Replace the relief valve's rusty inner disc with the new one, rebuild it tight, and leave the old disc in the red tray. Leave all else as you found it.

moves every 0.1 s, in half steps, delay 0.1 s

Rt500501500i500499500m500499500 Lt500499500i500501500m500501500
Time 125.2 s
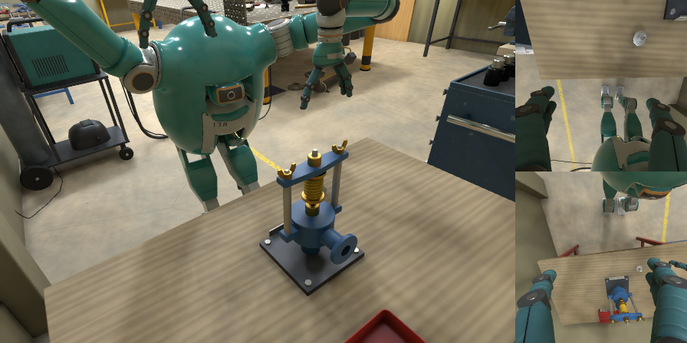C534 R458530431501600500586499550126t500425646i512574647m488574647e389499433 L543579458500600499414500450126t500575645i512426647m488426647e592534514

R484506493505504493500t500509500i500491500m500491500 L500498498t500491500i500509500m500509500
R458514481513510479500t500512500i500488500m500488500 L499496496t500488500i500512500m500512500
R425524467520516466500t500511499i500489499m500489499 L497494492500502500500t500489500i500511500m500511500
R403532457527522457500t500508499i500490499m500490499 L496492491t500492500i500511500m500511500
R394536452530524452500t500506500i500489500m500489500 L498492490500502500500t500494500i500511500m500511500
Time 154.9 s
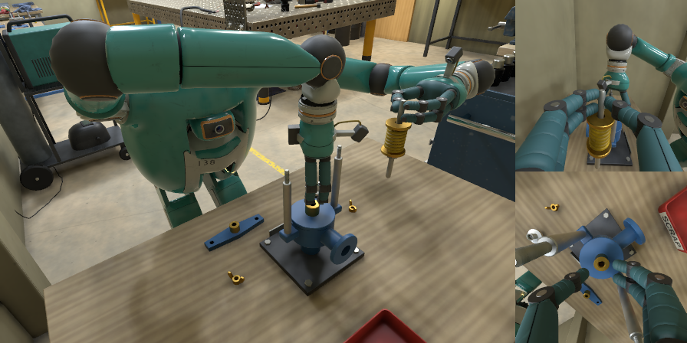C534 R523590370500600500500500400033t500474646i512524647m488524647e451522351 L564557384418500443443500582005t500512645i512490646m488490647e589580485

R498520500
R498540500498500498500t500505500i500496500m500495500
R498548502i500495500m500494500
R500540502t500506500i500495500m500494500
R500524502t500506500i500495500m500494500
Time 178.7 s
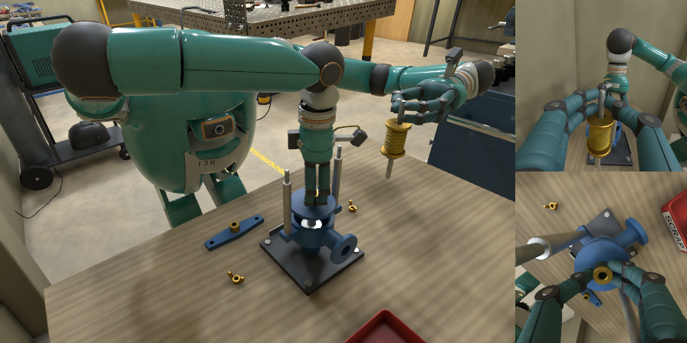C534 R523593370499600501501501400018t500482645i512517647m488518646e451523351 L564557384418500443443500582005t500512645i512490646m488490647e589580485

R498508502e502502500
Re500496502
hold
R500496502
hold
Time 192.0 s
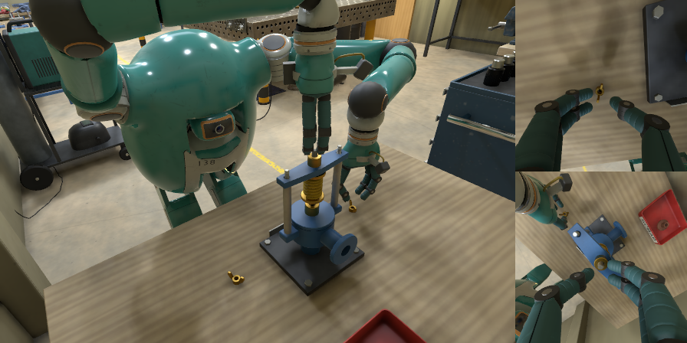C534 R518562369501600497496497400019t500481645i512518647m488517646e441508355 L552617400500600499406500467024t500521646i512480647m488480647e589559465

R395500450502514502500e396500466
R393512450502514502500t500499500i500501500e393510469
R398524454502516502500e398518474
R414552461502516502500e413528477
R436580471500518502500e435534479
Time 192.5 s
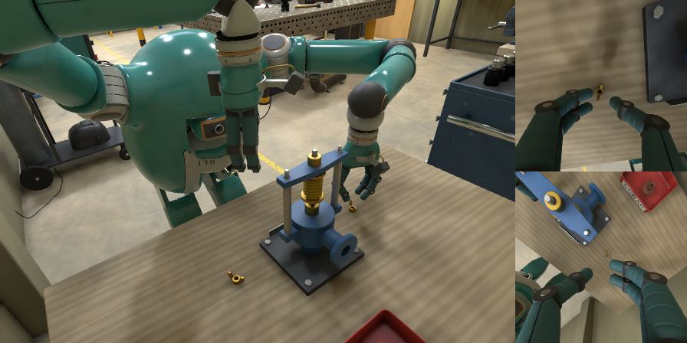C534 R491564356501600499483499401023t500479645i512520647m488519646e413512347 L552618400500600500406500467024t500521646i512480647m488480647e589559465

R463604484500516502500e468538479
R487612494500514500500e492536481
R498620498502514500500e513538481
R500618500502514500500
R500616502500510500500
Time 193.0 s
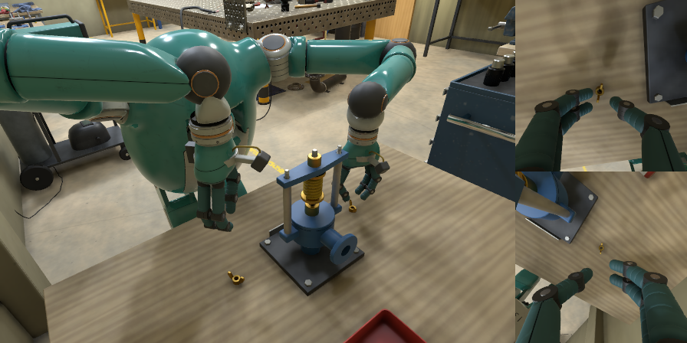C534 R484594352500600500469500405023t500479645i512520647m488519646e411522342 L552618400500600500406500467024t500521646i512480647m488480647e589559465

R500610502500506500500
R500590500e522532488
R500564500e517522493
R500532500
hold
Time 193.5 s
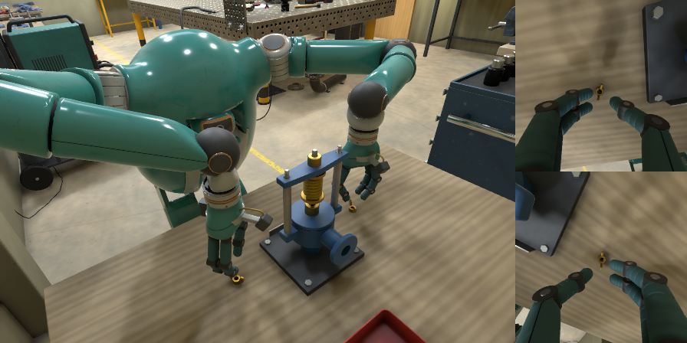C534 R484616353500600500465500406023t500479645i512520647m488519646e415530339 L552618400500600500406500467024t500521646i512480647m488480647e589559465

hold
hold
hold
hold
R502516498500512500500t500502500i500498500m500499500 L500514502500514500500t500498499i500502499m500503499
R502532498500522500500t500506498i500494498m500495499 L501528504500528500500t500494498i500505498m500505498
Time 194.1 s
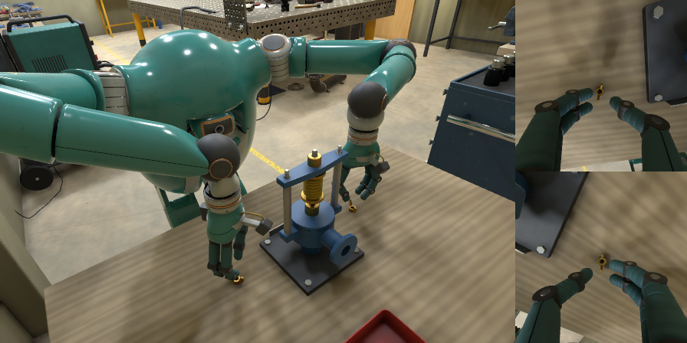C534 R484618352501600500464500407023t500479645i512520647m488519646e416530338 L552618400500600499405500468023t500521646i512480647m488480647e589559465

R502538498500518502500t500502499i500497499m500498499 L501536504502526500500t500498499i500502499m500502499
R502534498500510500500t500506498i500494498m500495498 L500534502500516500500t500496499i500503499m500503499
R500532500t500500501i500500501m500500501 L502532502500508500500t500493498i500505499m500506499
R498528500t500503500i500498500m500497500 L500530502t500492497i500506498m500506498
R500516500t500497501i500503501m500502501 L500518500t500503502i500498502m500497502
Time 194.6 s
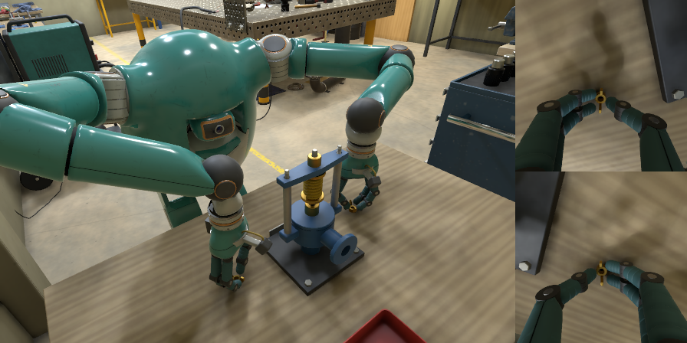C534 R484628352500600500454500411013t500485644i512515646m488515646e419536337 L552627400500600500401500484007t500512643i512487645m488488645e589564465

Rt500497501 Lt500507503i500495502m500495502
Ri500503501 Lt500508503i500495502m500494502
Ri500503501m500503501 Lt500505502i500496502
Rt500502501i500498501m500498501 Lt500499501i500502501m500502501
Rt500503501i500497501m500497501 Lt500497501i500504501m500504501
Rt500504500i500496500m500496500 Lt500496500i500505500m500505500
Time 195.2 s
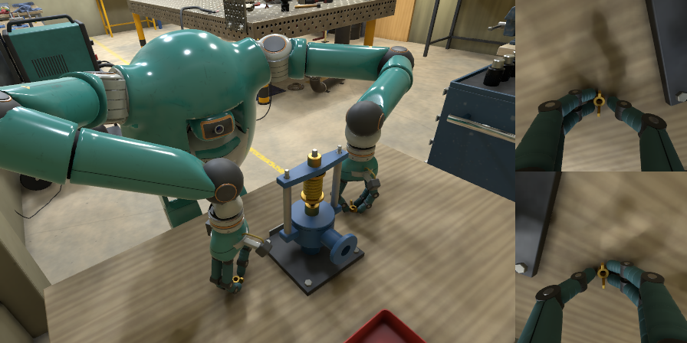C534 R484628352500600500454500411015t500484645i512515647m488516647e419536337 L552628400500600500401500484015t500517645i512485647m488484647e589564465

Rt500505500i500494500m500495500 Lt500495500i500506500m500506500
Rt500505500i500495500m500495500 Lt500495500i500506500m500506500
Rt500501500i500499500m500499500 Lt500498499i500501499m500502499
Rt500504498i500498498m500497498 Lt500495498i500503498m500503498
Rt500506497i500496498m500495498 Lt500494497i500504498m500504498
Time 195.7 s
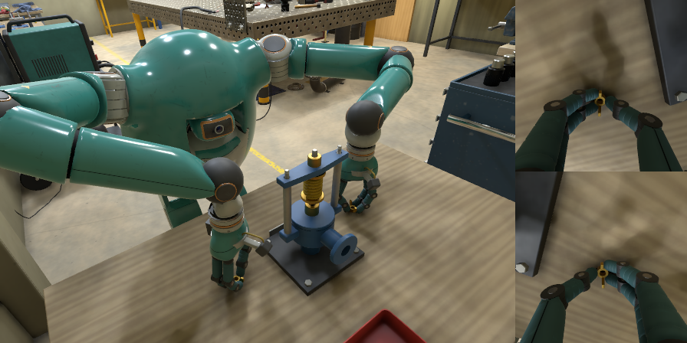C534 R484628352501600500454500411009t500486646i512512647m488513647e419536337 L552627400500600500401500484009t500514646i512488647m488488647e589564465

Lm500505498
R500502498500500502500t500506498 Lt500494498
hold
R500502500
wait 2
R500478500 L500480502
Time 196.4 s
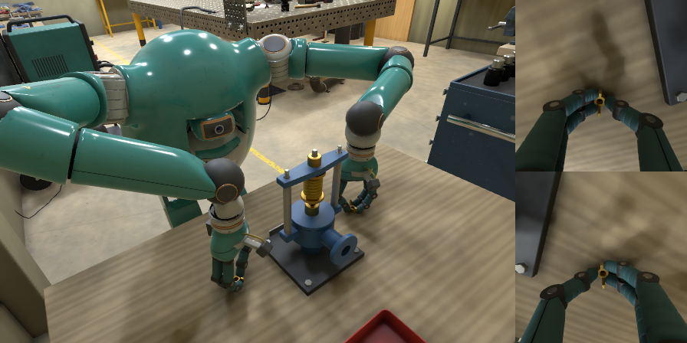C534 R484628352500600500454500411008t500487645i512511647m488513647e419536337 L552628400500600500401500484008t500513645i512489647m488488647e589564465

R500450500 L502452502
R500420500500498500500e476458511 L502418498500496500500
R500402500500494500500e474450515 L500400498500492500500
R500388500500492500500e475448519 L500386498500490500500
R500382500500492500500e473452519 L500380500500490500500
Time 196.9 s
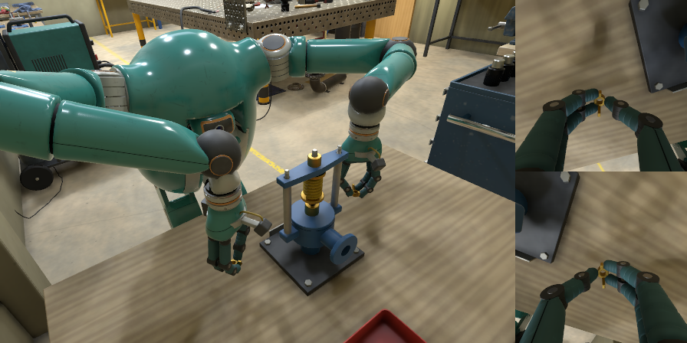C534 R484613352500600500455500411008t500487646i512511647m488513647e415528339 L552612400500600500402500482008t500513645i512489647m488488647e589557466

R500378498500492500500e477456520 L500378498500488500500
R502378500500492500500e486458521 L500378498502488500500
R504380501500494502500e493460520 L499380496502490500500e485432486
R511382502500494502500e506460521 L494380489500490500500e479418487
R534396508500494500500e534462520 L480396469500490500500e468414469
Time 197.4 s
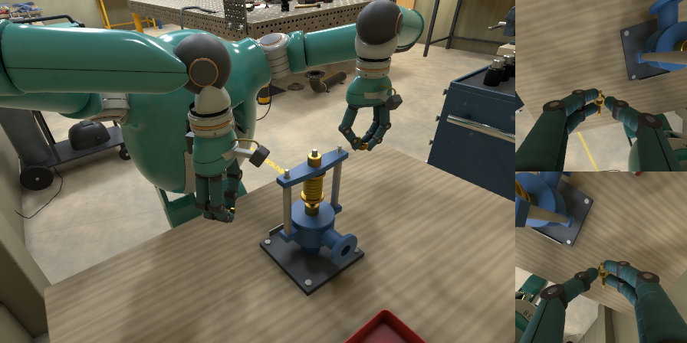C534 R484580352500600500462500408008t500487646i512511647m488513647e409516344 L552579400500600500404500472008t500513645i512489647m488488647e587541463

R564418517500494500500e565468521 L462418446500492500500e456418447
R591454522e593478520 L447456422e450438428
R600494526e601492518 L440494415e452472415
R584512527e584500517 L447512430e460492428
R557514524e555504512 L459514455
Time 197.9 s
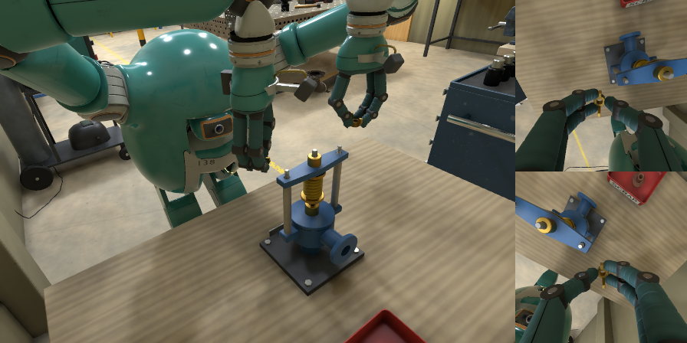C534 R502563357500600500465500406008t500487646i512511647m488513647e428509350 L541562385500600500406500467008t500513645i512489647m488488647e576524448

R527508515e528502507 L476508480
R509502506 L491502494
R500502500
hold
hold
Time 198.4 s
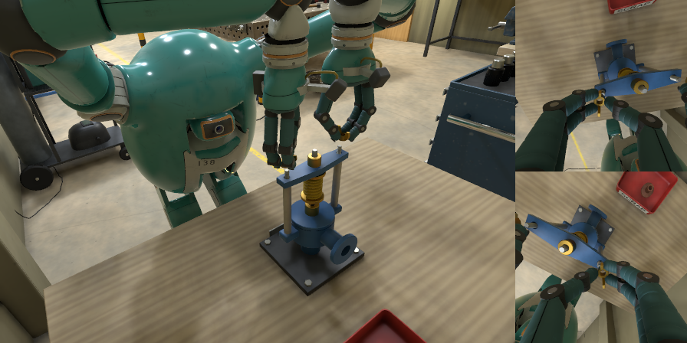C534 R510565361500600500465500406008t500487646i512511647m488513647e435510352 L535564379500600500406500467008t500513645i512489647m488488647e572524442

hold
R500502502 L498502500
R501506504 L496504499
R501508506 L496506499
R501510506 L496508499
R501510506 L496508499
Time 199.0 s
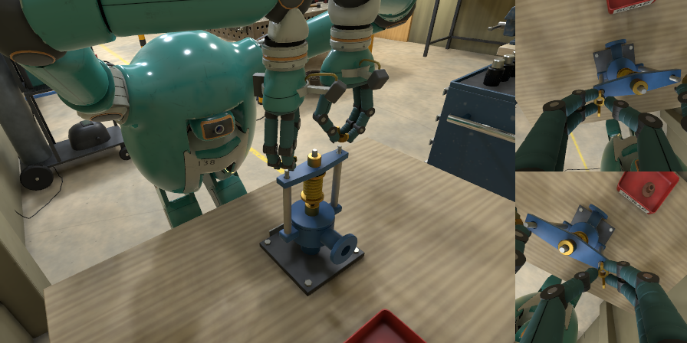C534 R510566361500600500465500406008t500487646i512511647m488513647e435510352 L535565379500600500406500467008t500513645i512489647m488488647e572524442

R501510504 L498510498
R500512502 L498510500
R500512500 L500510500
R500512500 L500510500
R500512500 L500512500
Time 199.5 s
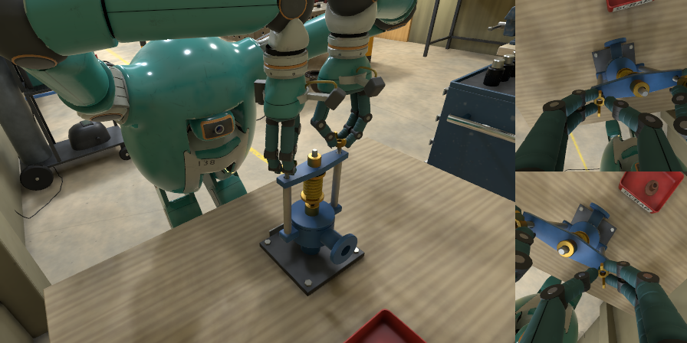C534 R510569362500600500465500406007t500487646i512511647m488513647e436511351 L534568379500600500406500467008t500513645i512489647m488488647e572525441

hold
R498502500t500503498i500497499
Rm500497499
R500500500t500505498m500496498
Ri500496499
hold
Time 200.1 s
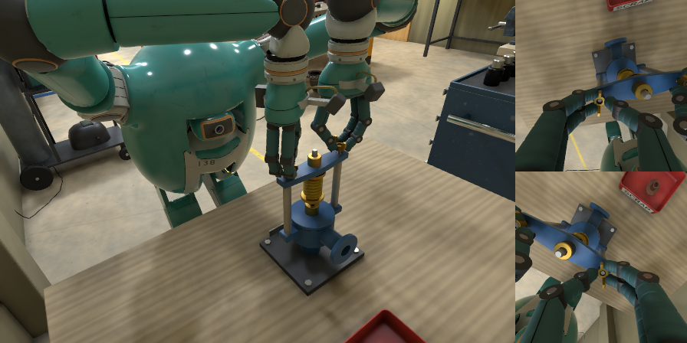C534 R510570362500600500465500406007t500487645i512511647m488512646e436512351 L534569378500600500406500467007t500513645i512489647m488489647e573526441

R498500500
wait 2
Rt500504499i500497499m500497499 Lt500495498m500503499
Rt500502499i500499499m500498499 Lt500498499i500502499m500501499
Rt500499500i500501500m500501500 Lt500501500i500499500m500499500
Rt500498500i500502500m500502500 Lt500502500i500498500m500498500
Rt500497500i500503500m500503500 Lt500503500i500497500m500497500
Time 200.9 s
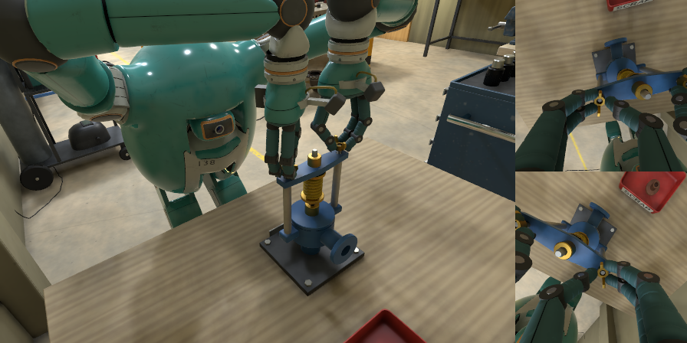C534 R510570362500600500465500406009t500486646i512512647m488513646e436512351 L534569378500600500406500467010t500514646i512488647m488488647e573526441

Rt500496500i500504500m500504500 Lt500504500i500496500m500496500
Rt500491500i500511500m500509500 Lt500509500i500490500m500491500
Rt500488500i500515500m500512500 Lt500512500i500487500m500487500
Rt500490500i500511500m500510500
hold
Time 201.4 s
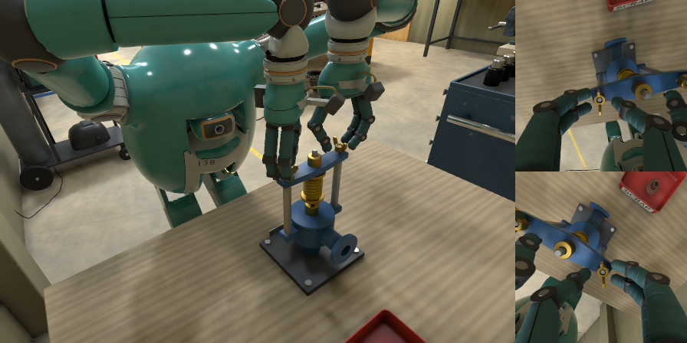C534 R510570362500600500465500406032t500475646i512525647m488523646e436512351 L534569378500600500406500467032t500526646i512476647m488477647e573526441

hold
hold
hold
R499498492 L509498504
R496494480 L518496511
R501494473 L517496517500498498500
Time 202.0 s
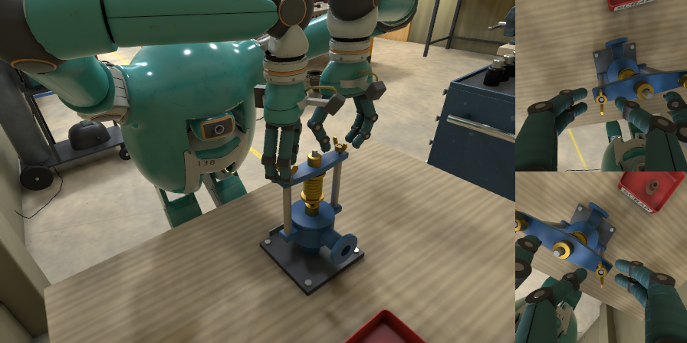C534 R510570361500600500465500406039t500471646i512528647m488527646e436512351 L535569379500600500406500467039t500529646i512473647m488473647e573526442

R512498475 L511498524
R513500471500498500500 L513498528502498500500
R508500464 L524500530502498502500
R491500463498496500500 L536502518500496500500
R473502464 L545502502500496500500
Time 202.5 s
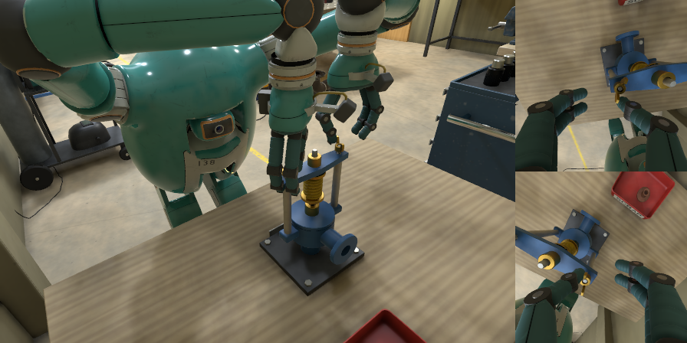C534 R512569353500600500467500406042t500468646i512528647m488527646e437514350 L540568386500600500406500465042t500531646i512473647m488473647e577526448

R460502481500498500500t500504499 L539500479500496500500t500496499
R452502505500496502500t500505499 L523500461
R462500527t500505499 L500500455500496498500
R480500544500496500500e485486505 L478502459t500499500
R506502546500496500500e508486511 L461502477500496500500
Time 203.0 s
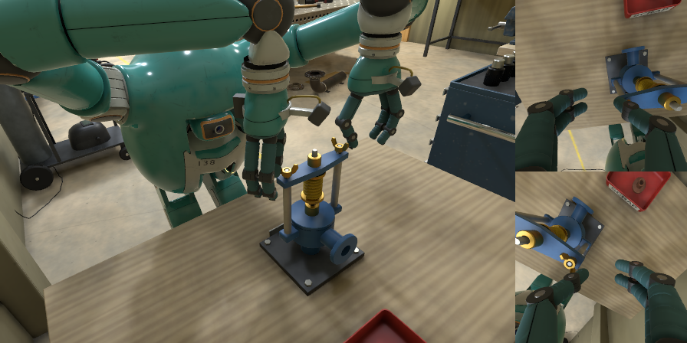C534 R503569353500600500469500405036t500475645i512528647m488527646e428514347 L546568378500600500407500462036t500526645i512473647m488473647e576527446

R529502537500494500500t500497501 L453502498500496500500t500502501
R542502519t500496501 L459500522500496500500t500504501
R548500497500496500500t500495501 L473500540500496500500t500505501
R538500475t500495501 L494500546e517490538
R523500457500498500500 L518500545500498500500t500503500
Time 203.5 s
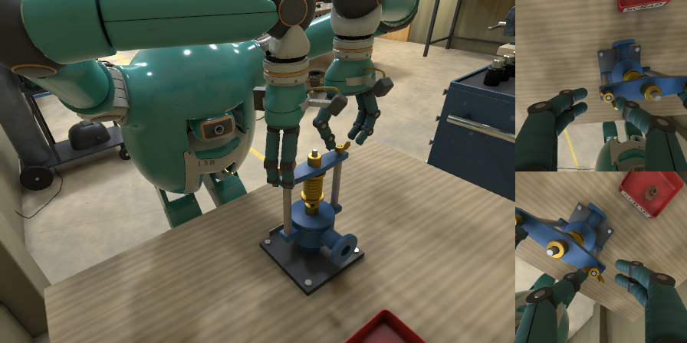C534 R511570358500600500473500404039t500471645i512528647m488527646e436513350 L536569382500600500409500459040t500529646i512473647m488473647e574526443

R498500454500496500500t500499500 L538500528500496500500
R476502458t500502500 L548502507t500498500
R459502477500498500500 L541500482502496500500t500496500
R451502499500496500500t500505499 L528500462t500495499
R458502524t500504499 L504500455500496500500t500495499
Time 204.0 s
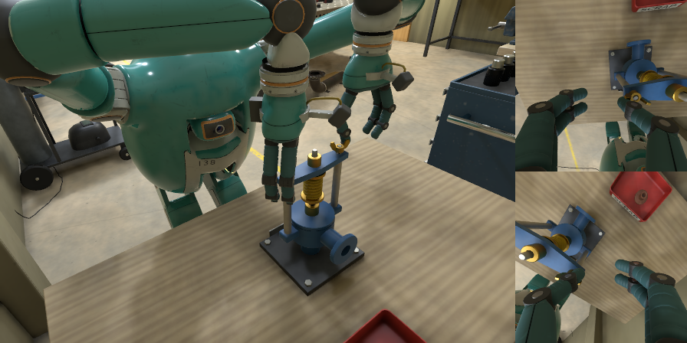C534 R508570350500600500475500403042t500468646i512528647m488527646e433515348 L546569384500600500410500456042t500531646i512473647m488473647e578526451

R473500542500496500500t500503499e478484504 L482500457
R500500547500494502500 L464500472500496498500
R524500540t500498501 L454502494500496498500
R541502523500496500500 L459502518500496500500t500503501
R549500501t500496501 L468502536t500504501
